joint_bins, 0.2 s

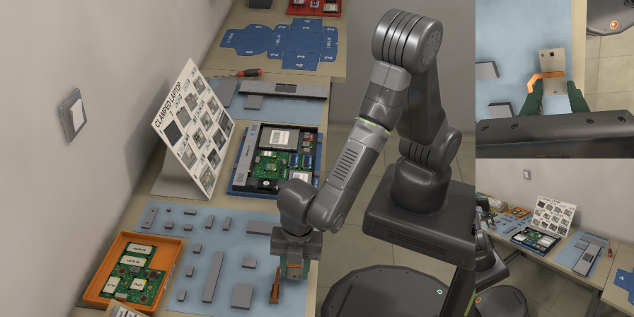R joints -74 41 96 0 43 -34, 244 420 833, 0 0 -100, -95 -32 0, 39. Torso joints 416. Base. Camera -28 1139 1744, 40 -69 -60, -87 -48 -2

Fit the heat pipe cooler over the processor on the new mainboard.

128 128 128 128 129 128 59 128 128 128 128
